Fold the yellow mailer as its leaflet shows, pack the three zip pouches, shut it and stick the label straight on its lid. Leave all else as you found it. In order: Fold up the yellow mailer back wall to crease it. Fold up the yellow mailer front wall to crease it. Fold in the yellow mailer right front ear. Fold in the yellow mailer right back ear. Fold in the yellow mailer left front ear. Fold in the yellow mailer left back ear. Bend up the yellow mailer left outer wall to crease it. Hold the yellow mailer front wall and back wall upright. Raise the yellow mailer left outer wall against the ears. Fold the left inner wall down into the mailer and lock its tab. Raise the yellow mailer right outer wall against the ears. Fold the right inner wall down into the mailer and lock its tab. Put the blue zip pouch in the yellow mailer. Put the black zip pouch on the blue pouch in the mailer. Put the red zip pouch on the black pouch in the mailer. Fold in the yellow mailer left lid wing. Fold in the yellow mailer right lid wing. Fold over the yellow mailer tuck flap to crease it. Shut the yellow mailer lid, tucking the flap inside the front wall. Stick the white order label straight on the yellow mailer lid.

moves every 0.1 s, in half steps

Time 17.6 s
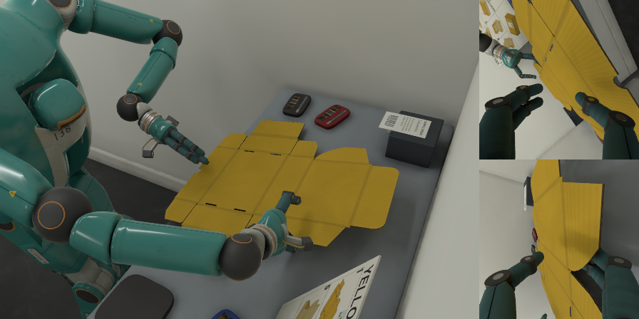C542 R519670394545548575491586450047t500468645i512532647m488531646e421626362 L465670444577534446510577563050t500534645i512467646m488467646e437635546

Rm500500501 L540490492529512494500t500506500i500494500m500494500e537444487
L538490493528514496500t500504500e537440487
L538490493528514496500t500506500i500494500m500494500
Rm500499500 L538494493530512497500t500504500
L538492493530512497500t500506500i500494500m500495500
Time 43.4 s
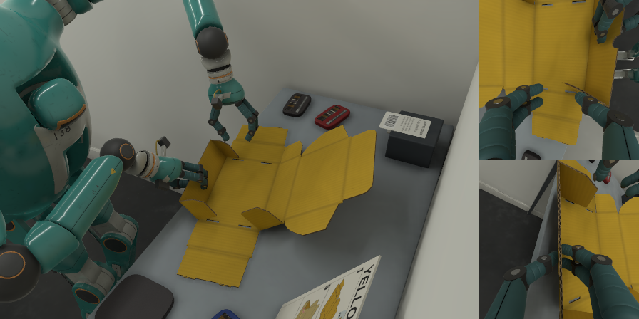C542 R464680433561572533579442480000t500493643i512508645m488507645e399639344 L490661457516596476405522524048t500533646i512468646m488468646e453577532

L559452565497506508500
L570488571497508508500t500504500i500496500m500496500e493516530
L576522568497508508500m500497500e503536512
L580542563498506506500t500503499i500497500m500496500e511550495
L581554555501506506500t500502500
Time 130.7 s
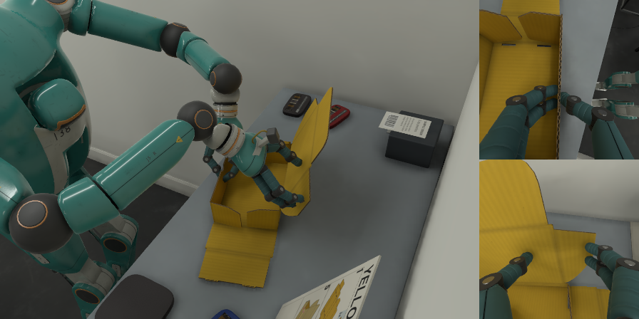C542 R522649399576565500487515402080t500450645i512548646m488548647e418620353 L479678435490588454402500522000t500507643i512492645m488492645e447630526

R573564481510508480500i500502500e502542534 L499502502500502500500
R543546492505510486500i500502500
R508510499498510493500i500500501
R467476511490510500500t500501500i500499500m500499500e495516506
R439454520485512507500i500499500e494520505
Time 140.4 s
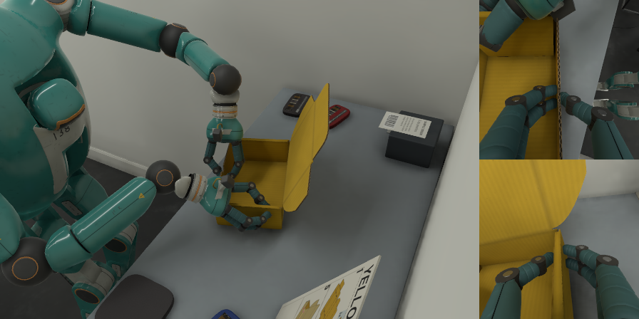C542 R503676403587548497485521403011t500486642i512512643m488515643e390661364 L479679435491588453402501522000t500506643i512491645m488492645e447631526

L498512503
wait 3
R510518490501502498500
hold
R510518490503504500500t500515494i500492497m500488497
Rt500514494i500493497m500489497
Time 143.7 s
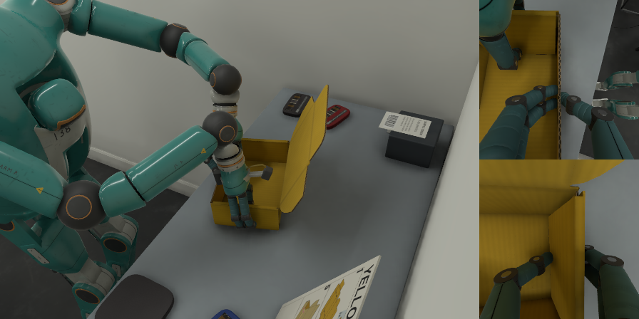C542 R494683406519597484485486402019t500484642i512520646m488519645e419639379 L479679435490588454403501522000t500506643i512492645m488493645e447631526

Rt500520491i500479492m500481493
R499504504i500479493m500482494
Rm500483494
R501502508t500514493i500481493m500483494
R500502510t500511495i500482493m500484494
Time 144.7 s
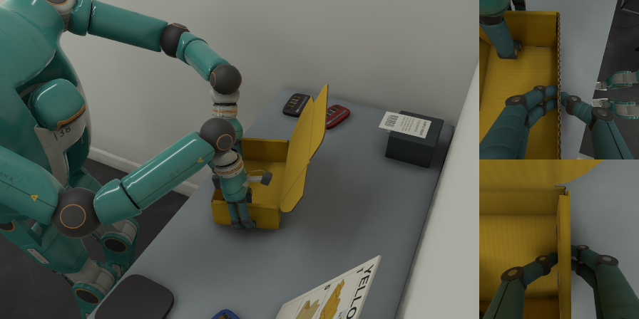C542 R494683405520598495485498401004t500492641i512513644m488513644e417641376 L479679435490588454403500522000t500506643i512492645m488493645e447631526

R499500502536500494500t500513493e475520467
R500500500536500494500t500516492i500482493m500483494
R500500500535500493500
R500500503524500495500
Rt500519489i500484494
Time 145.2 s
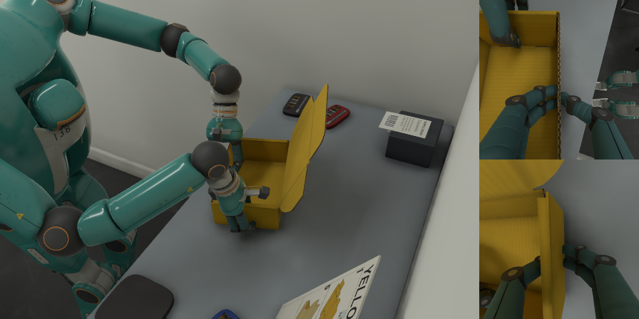C542 R494683404524595519485523404004t500490643i512511644m488511644e411645369 L479679435490588454403500522000t500506643i512492645m488493645e447631526

hold
hold
R500502507490500500500
R500504507476500502500
R501506506469500505500
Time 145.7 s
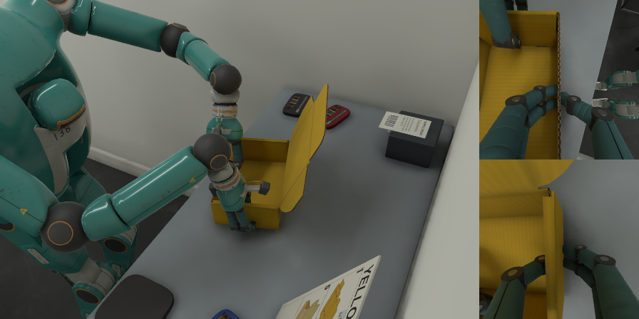C542 R494683404522597508485511402004t500490643i512511645m488511644e413644371 L479679435490588454403501522000t500506643i512492645m488493645e447631526

R501508506469500505500
R500510503469500505500
R502512501468500504500
R500514500466500505500
R500514497469502505500
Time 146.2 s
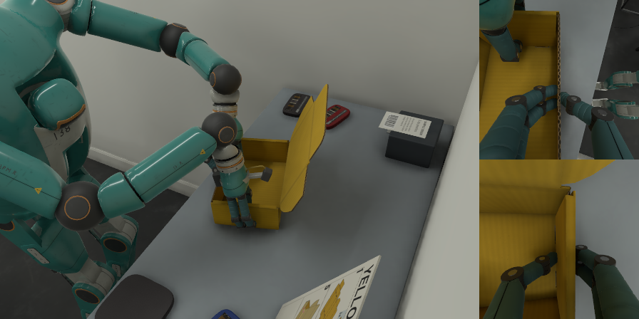C542 R494683405518597482486484402003t500491642i512512645m488511644e419639378 L479679435490588454403501522000t500506643i512492645m488493645e447631526

R501514496480502503500
hold
hold
R499510492503500500500
R499508492508500499500t500514493i500484493m500486494
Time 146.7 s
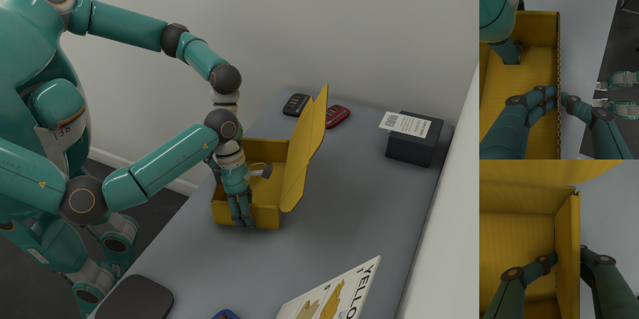C542 R494683405518595475486478404003t500492641i512513646m488511645e420638381 L479679435490588454403501522000t500506643i512492645m488493645e447631526

R500506493508500499500t500509496i500489495m500490496
R500504493508500499500t500506498i500492497m500494498
R499502494508500499500t500503499i500497499m500498499
R501496496511500498500t500500499i500501500m500501500
R501474496516500492500t500499499i500502500m500502500
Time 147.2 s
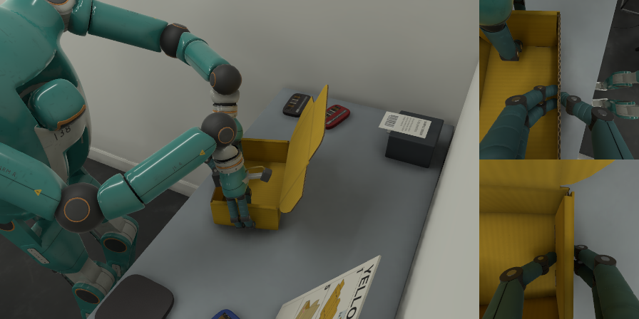C542 R493682404518597484486487402007t500489643i512513646m488512645e419639378 L479679435490588454403500522000t500506643i512492645m488493645e447631526

R501446496522500484500t500502499i500500499m500500499e483504458
R499426494517500483500t500501499i500501500m500501500
R499422492511500485500t500498499i500504500m500504500
R495440479506500492500t500498499
R493460465502500497500i500505500
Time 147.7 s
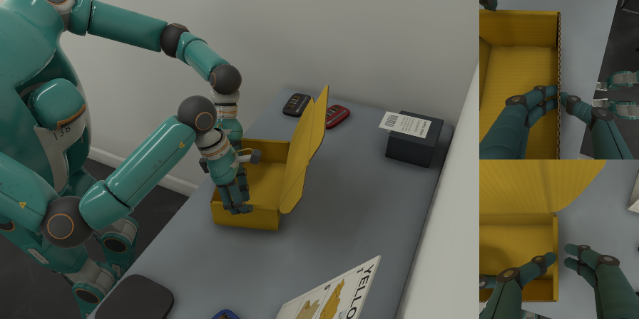C542 R493664401530595495485500401013t500487642i512517646m488516645e416639369 L479679435490588454403501522000t500506643i512492645m488493645e447631526

R497484473t500495502m500504501
R500496490t500494503i500503500m500504501
Rt500494503
R502502501t500496502i500501501
Rt500497501i500501501m500502501 Lm500518491
Rt500498501
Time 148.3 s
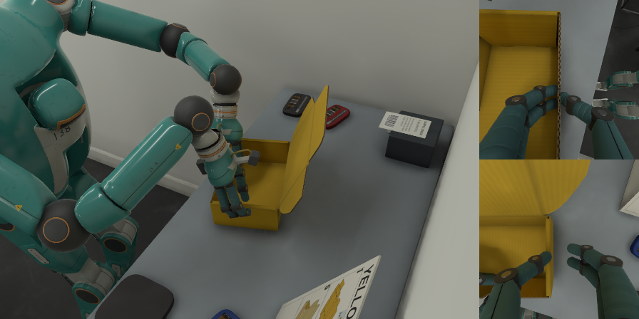C542 R492663399530595495485500401024t500479645i512521647m488520646e416638367 L479679435490588454403501522000t500506643i512492645m488493645e447631526

hold
R502504501
hold
R503502500
R503502500
hold
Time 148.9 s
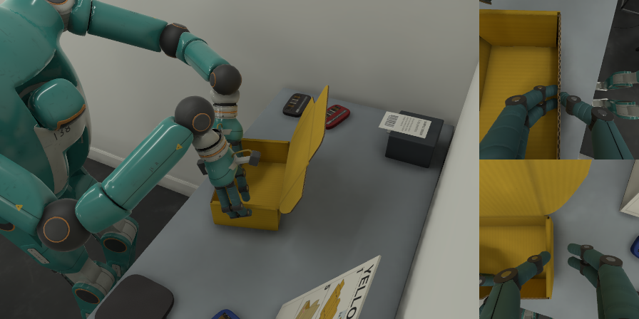C542 R493663399530595495485500401026t500478646i512521647m488521647e416638367 L479679435490588454403501522000t500506643i512492645m488493645e447631526

R497506500500502500500
R493512502500506500500
R493518502500506500500
R497518500500504500500
R498518499
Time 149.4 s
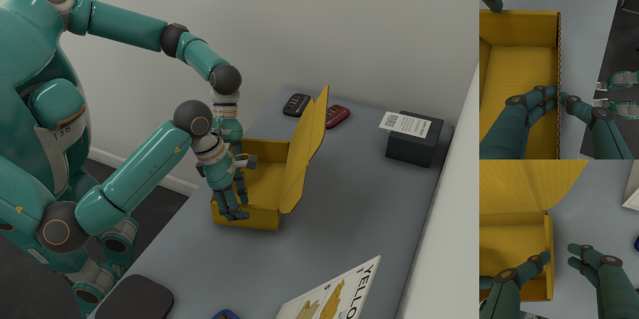C542 R491666399531595494481500402026t500478646i512521647m488521647e414640367 L479679435490588454403501522000t500506643i512492645m488493645e447631526

R501518498
R501518498
hold
Rt500498501
hold
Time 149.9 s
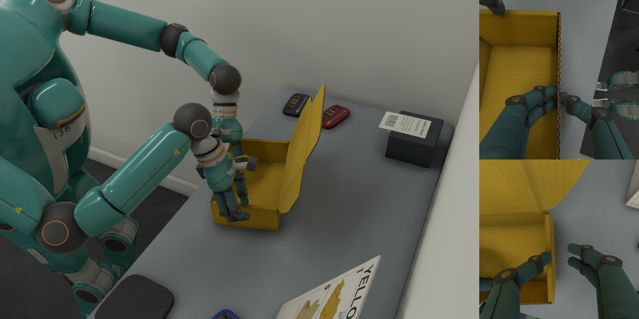C542 R492667399531595495481501402024t500480644i512521647m488521647e414641367 L479679435490588454403501522000t500506643i512492645m488493645e447631526

Rt500497502
hold
R499516494t500496502
R499522494
R501526496t500496502
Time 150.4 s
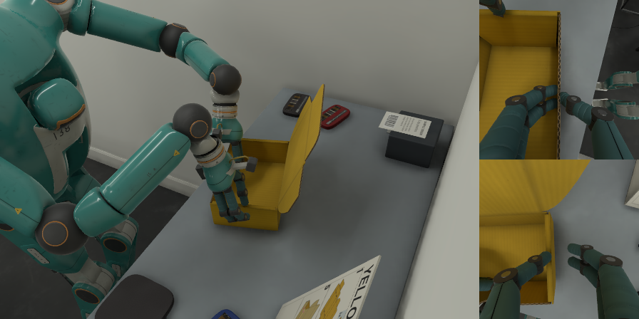C542 R491667399532595495481501402024t500480645i512521647m488521647e413641367 L479679435490588454403501522000t500506643i512492645m488493645e447631526

R501530496t500496502
R499530494t500495503
Rt500494503
Rt500493504
hold
Rt500492504
R499532492t500491504
R499534492
R499536492t500490504
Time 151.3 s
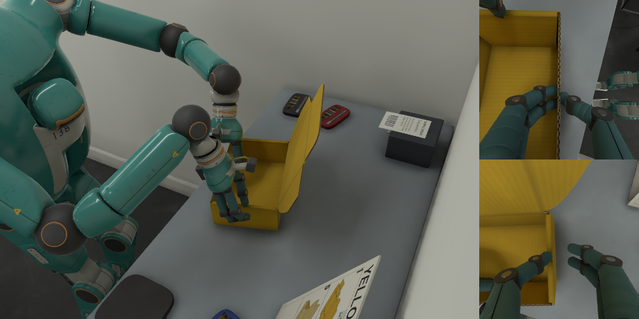C542 R492668400533594496482503402023t500481644i512521647m488521647e413642367 L479679435490588453403501522000t500506643i512492645m488493645e447631526

R499538492
R499540492t500489505
Rt500488505
hold
Rt500487505
hold
R499526494495500504500t500486505
R501502496496496499500
R501478498495490494500t500485504i500501500m500501500e500492483
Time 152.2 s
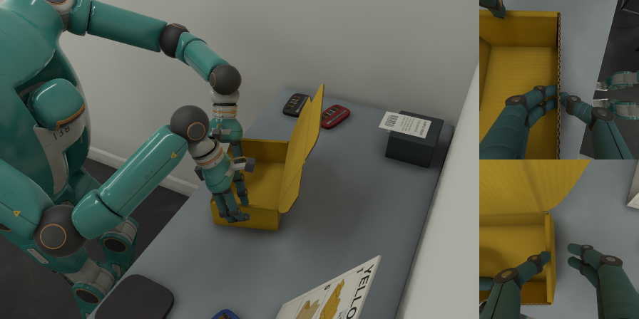C542 R491667399534594497483503402027t500477647i512521647m488521647e413642366 L479679435490588454403501522000t500506643i512492645m488493645e447631526

R500458503492484487500 L500512503502500501500
R497448500490476483500t500500498i500504500m500504500
R490462497485466479500t500507497
R484478491483458480500t500505497i500505500m500505500
R481490489481454481500m500504500
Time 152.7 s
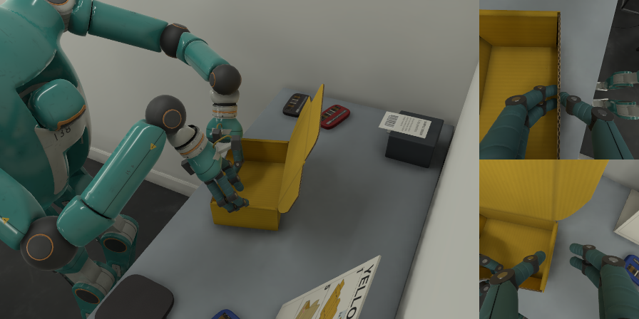C542 R490656399550587498508492401036t500471647i512525647m488524647e409641358 L479679435490588454403501522000t500506643i512492645m488493645e447631526

R478492486483454485500t500498499i500505500m500505500
R475494484484452488500
R474492481484452491500t500496500i500505500m500505500e462484443
R473492480485450497500
R469488478487450501500t500495500i500506500m500506500
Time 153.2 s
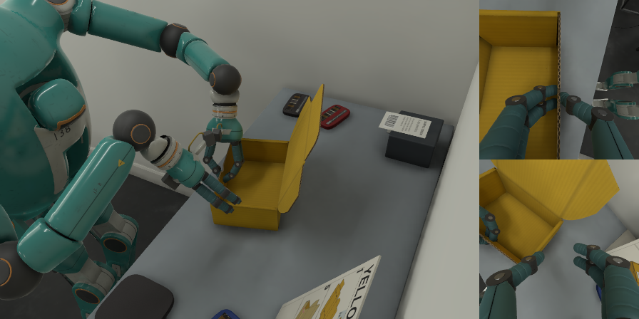C542 R483653394558581509548474416046t500468646i512531647m488531647e400638343 L479679435490588454403501522000t500506643i512492645m488493645e447631526

R468484476489450505500i500504500m500504500
R467480478490450510500t500494500i500506500m500506500
R465478477489450515500
R463472476491452516500t500494500i500506500m500506500
R462470474491452519500m500504500
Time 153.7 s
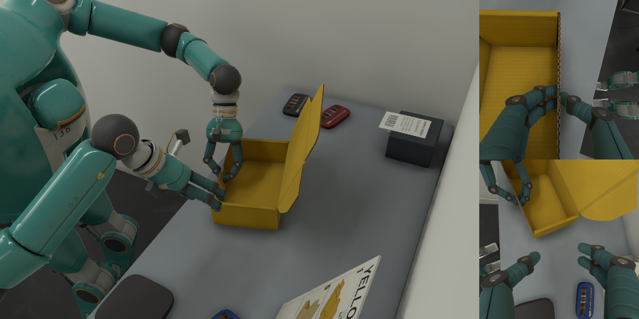C542 R473646389543587524582473450059t500461646i512537647m488537647e395628333 L479679435490588453403501522000t500506643i512492645m488493645e447631526

R470476480493462517500
hold
R498500499
hold
R502502501500500500500
L500510503t500486492i500512495m500514493
Lt500489494i500509497m500511495
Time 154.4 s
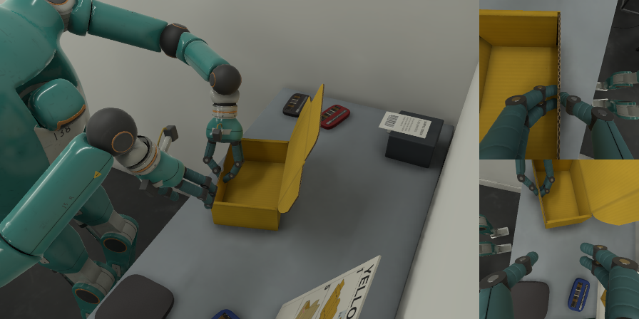C542 R469643386533590528591478465064t500459646i512540647m488540647e395624331 L479679435490588454403501522000t500507643i512492645m488493645e447631526

L500508503t500494498i500505499m500506498
Lt500499500i500501500m500501500
L499506502t500501500i500499500m500499500
L499506502t500502500i500498500m500498500
L499504502t500500499i500500499m500500499
L500500500t500501499i500499499m500499499
L500480500t500507500i500493500m500493500
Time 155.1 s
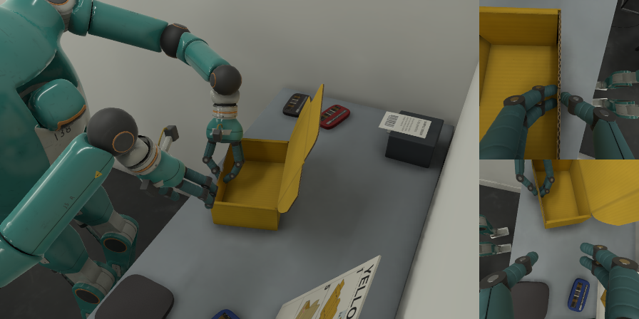C542 R469643386533590528591478465064t500459646i512540647m488540647e395624331 L479679435490588454403500522002t500509643i512490645m488490645e447631526

L500450500t500511502i500491501m500490501
L501430506503500500500t500512502i500490501m500490501
L500430517504498501500i500493501m500493501e515458513
L499438532506498499500t500507501i500493501m500493501
L500446547508498499500
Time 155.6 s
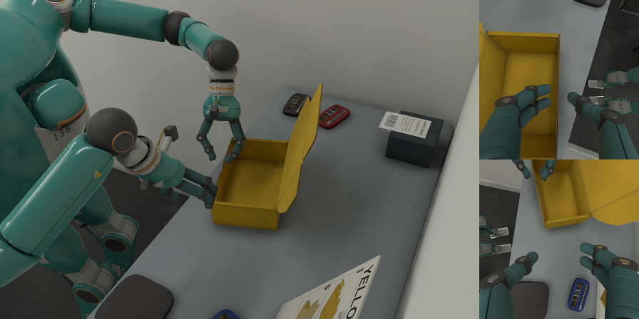C542 R469643386533590528591478465064t500459646i512540647m488540647e395624331 L479663439491590456402500521026t500522645i512479646m488479646e450622529

R500502500 L489450559511498498500t500506501i500494501m500493501
L471450570514498498500t500505500i500496500
L455448579516498499500t500506500i500494500m500494500
L449448579516498499500
L460462562512500501500
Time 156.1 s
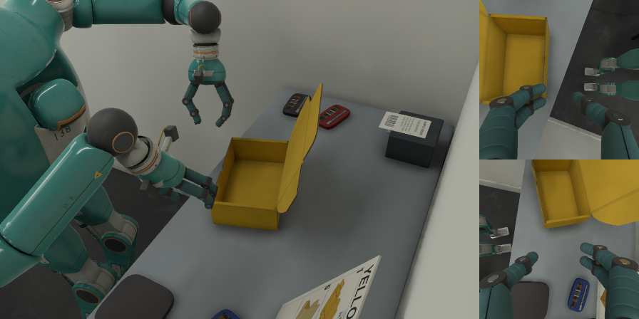C542 R469643386533590528591478465064t500459646i512540647m488540647e395624331 L471649458494594467402500519042t500530645i512471647m488471647e448613544

L480482530
hold
hold
hold
hold
B501500500
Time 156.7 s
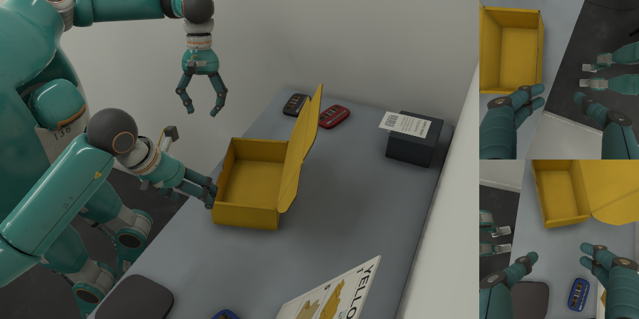C542 R469643386533590528591478465064t500459646i512540647m488540647e395624331 L468646462493595470402499520044t500531645i512470647m488470647e447611547

B509501500
B524502500
B539503500
B550504500
B553504499
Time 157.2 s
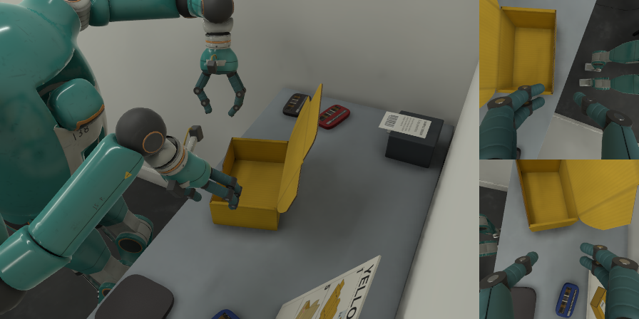C542 R484643385533590528591478465064t500459646i512540647m488540647e410624330 L483646460493595470402499519044t500531645i512470647m488470647e461611545

B548504499
B537503500
B522502500
hold
hold
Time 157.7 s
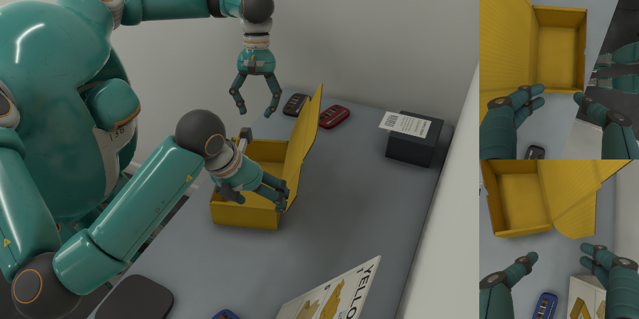C542 R501644382532591528591478465064t500459646i512540647m488540647e427624328 L501647458493595470402499520044t500531645i512470647m488470647e479611543

hold
hold
hold
hold
hold
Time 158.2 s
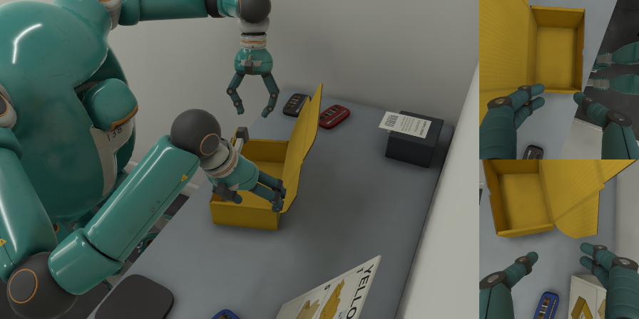C542 R500644383533590528591478465064t500459646i512540647m488540647e426624328 L500646458493595470402499520044t500531645i512470647m488470647e478611543

hold
hold
hold
R485520467496510509500t500496500i500504500m500504500 L475498534513502499500t500502500i500498500m500498500
R470538433490518517500 L449494567523502499500t500504500i500497500m500496500
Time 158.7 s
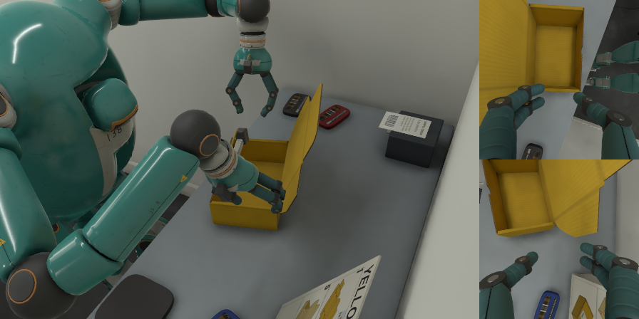C542 R499645380531592526591480463065t500458646i512541647m488540647e425624327 L498646461493596473402498520044t500531645i512470647m488470647e478610544

R461546417490522520500t500493500i500507500m500507500 L438490581528502498500i500497500m500497500
R463546418490524520500t500497500i500504500m500504500 L438492581530504500500t500504500i500496500m500496500
R466546418487524521500t500493500i500507500m500507500 L441494581532504501500e482454539
R464546417487522521500t500496500i500504500m500504500 L446494574529504501500e481446536
R463546418489522522500t500492500i500508500m500508500 L466494547519502501500
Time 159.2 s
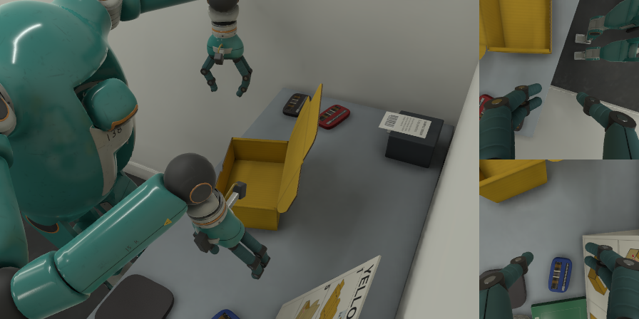C542 R490656360518598512585491447079t500451646i512548647m488547647e414622321 L483644481494600497403495522053t500535645i512466647m488466647e472600555

R462546420489522522500t500497500i500503500m500504500 L487498518
R463546418487522521500t500492500i500508500m500508500
R465544425489522519500
R479526455
R492508484498504503500
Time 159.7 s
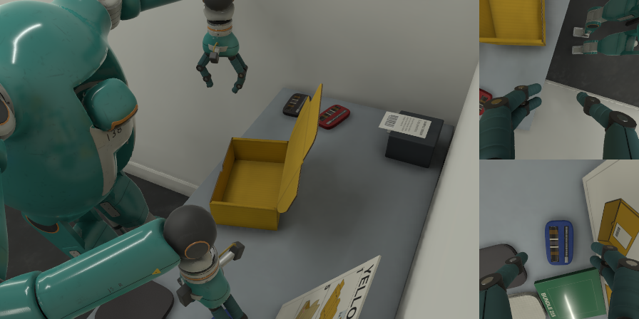C542 R479669339501600501573500432098t500442646i512557647m488557647e407621318 L480644485493600502403493522054t500536645i512465647m488465647e472598556

hold
R502500501
hold
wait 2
R498498499
hold
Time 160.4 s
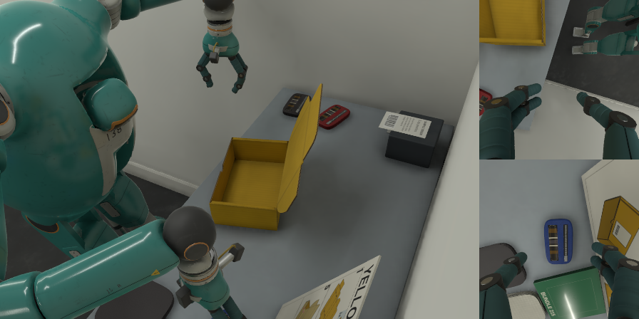C542 R479669338501600501573500432099t500441646i512558647m488557647e407621318 L480644485493600502403493522054t500536645i512465647m488465647e472598556

hold
hold
R500524500499502502500t500503500
R499550502t500507500i500497500m500497500
R499560502t500506500m500496500
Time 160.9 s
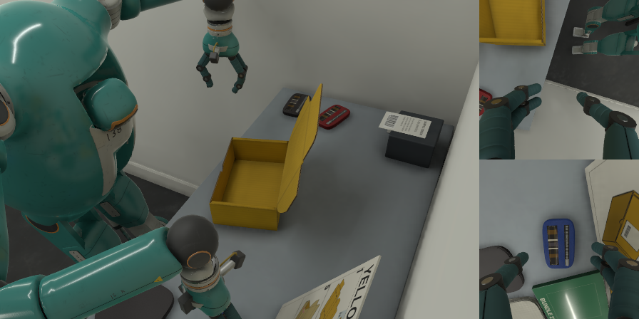C542 R479675338500600500572500431094t500445646i512557647m488556647e407623318 L480644485493600502403493522054t500536645i512465647m488465647e472598556

R500556500i500496500
R500548500500500500500i500496500m500496500
R498538499m500496500
R499520502i500496500m500496500
Rt500502500i500496500m500497500
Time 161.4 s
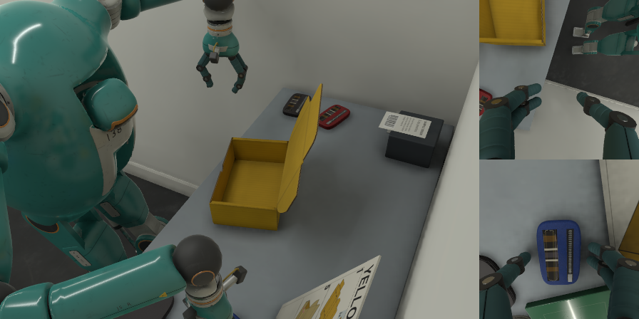C542 R479685338500600500572500431086t500447646i512551647m488550647e406628320 L480644485493600502403493522054t500536645i512465647m488465647e472598556

Rt500499500i500501500m500500499
Rt500503500i500498500m500497500
Rt500502500i500498500
Rt500504499i500496499m500497500
Rt500501500i500500499
Rt500505500i500497500m500495500
Rt500499500i500499500m500499500
Rt500504500i500494500m500496500
Rt500500499i500499500m500501500
Rt500503500i500498500m500499500
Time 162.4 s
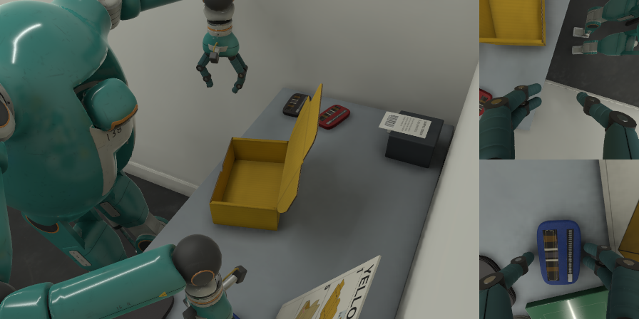C542 R479685338500600500572500431076t500453646i512545646m488545647e406628320 L480644485493600502403493522054t500536645i512465647m488465647e472598556

Ri500498500m500497500
Rt500502500i500497500m500497500
Rt500502500
Rt500506500i500494500m500495500
Rt500502500i500498500m500498500
Rt500506500i500495500m500495500
Rt500505500i500495500m500495500
hold
Rt500501500i500499500m500499500
